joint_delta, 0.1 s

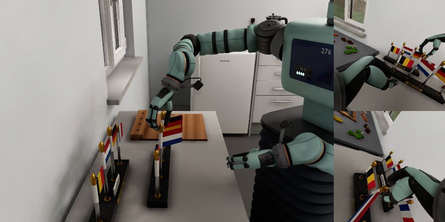R joints 68 58 -62 108 74 -77 75, 536 -151 205, 0 0 -100, 96 27 0, 27, tips 13 20 104, 20 60 105, 6 59 105. L joints 15 40 -50 129 0 -51 137, 389 29 145, 26 -87 -42, -96 -29 0, 13, tips 13 -27 104, 18 -52 105, 4 -52 105. Torso joints 273. Base. Camera 841 601 589, -37 -85 -38, -92 40 -1

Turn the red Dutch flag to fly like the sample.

R497498499499495502500492t500507499i500497500m500496499 L500500500500500500500501t500500500m500500500 B500500500
